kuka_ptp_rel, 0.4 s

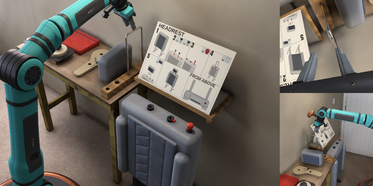R joints -26 6 79 -8 73 18, 736 292 1116, 39 5 -92, -14 99 -1, 40. Camera 27 -893 1864, 42 64 -65, 84 -54 1

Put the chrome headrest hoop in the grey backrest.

PTP_REL {A1 -0.82, A2 0.86, A3 0.96, A4 -0.61, A5 -3.25, A6 -5.24}
